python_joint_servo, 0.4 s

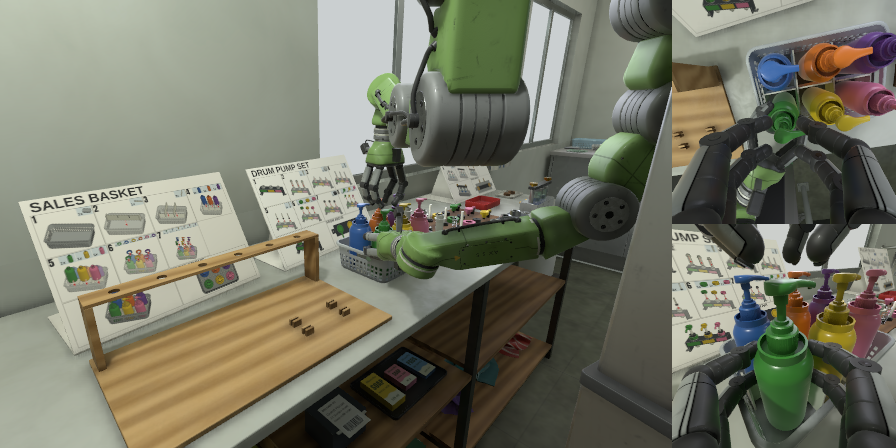R joints -54 -11 22 65 76 84 -15, 504 -11 938, 92 -31 -25, -32 -95 0, 46, tips 18 -31 145, 18 31 145, -18 34 146, -18 -35 146. L joints -26 -1 78 26 133 130 -107, 510 -11 1045, 1 0 -100, 7 -100 0, 25, tips 18 21 147, 18 -20 146, -18 -21 147, -18 21 147. Torso joints 841. Base. Camera -221 522 1276, 84 -45 -31, -48 -88 0
right.servo_j([-0.943, -0.186, 0.390, 1.137, 1.335, 1.460, -0.257])
right.gripper.move(0.046)
right.move_thumb(0.018, -0.031, 0.145)
right.move_index(0.018, 0.031, 0.145)
right.move_middle(-0.018, 0.034, 0.146)
right.move_ring(-0.018, -0.035, 0.146)
left.servo_j([-0.453, -0.009, 1.367, 0.456, 2.318, 2.272, -1.871])
left.gripper.move(0.025)
left.move_thumb(0.018, 0.021, 0.147)
left.move_index(0.018, -0.020, 0.146)
left.move_middle(-0.018, -0.021, 0.147)
left.move_ring(-0.018, 0.021, 0.147)
torso.move(0.841)
base.move(0.000, 0.000, 0.000)

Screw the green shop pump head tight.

right.servo_j([-0.944, -0.184, 0.386, 1.133, 1.330, 1.461, -0.252])
right.gripper.move(0.031)
right.move_thumb(0.018, -0.022, 0.143)
right.move_index(0.020, 0.016, 0.141)
right.move_middle(-0.017, 0.017, 0.142)
right.move_ring(-0.017, -0.017, 0.141)
left.servo_j([-0.455, -0.005, 1.367, 0.450, 2.313, 2.277, -1.875])
left.gripper.move(0.034)
left.move_thumb(0.018, 0.027, 0.147)
left.move_index(0.018, -0.027, 0.146)
left.move_middle(-0.018, -0.027, 0.147)
left.move_ring(-0.018, 0.027, 0.147)
